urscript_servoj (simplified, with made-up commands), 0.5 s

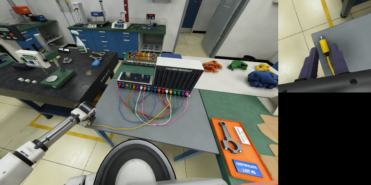R joints -101 92 108 126 -55 -78 -100, 562 328 50, 16 39 -91, 93 -38 0, 24. Torso joints 676. Base. Camera 249 -6 666, 67 -5 -74, -8 -100 0
servoj([-1.7684, 1.5997, 1.8892, 2.2004, -0.9600, -1.3530, -1.7434])
rq_move(199)
set_torso([0.676])
set_base([0.000, 0.000, 0.0000])

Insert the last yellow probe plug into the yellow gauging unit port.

servoj([-1.7481, 1.5723, 1.9083, 2.1765, -0.9292, -1.3816, -1.8059])
